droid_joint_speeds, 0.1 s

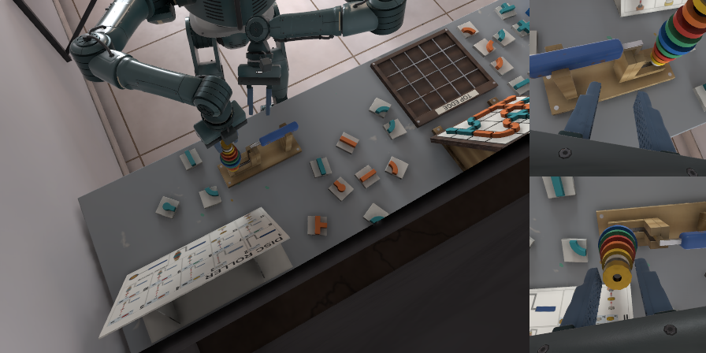R joints 107 24 -93 80 -75 97 -148, 511 -104 206, 0 -1 -100, -40 92 0, 36. L joints 104 21 -100 131 -128 84 102, 407 2 151, 68 -17 -71, -24 -97 1, 36. Torso joints 295. Base. Camera 897 -70 981, -34 5 -94, 21 98 -2

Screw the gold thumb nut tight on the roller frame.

[0.00, 0.00, 0.00, 0.00, 0.00, 0.00, 0.00, 0.86, 0.00, 0.00, 0.00, 0.00, 0.00, 0.00, 0.00, 0.68, 0.000, 0.000, 0.000, 0.00]
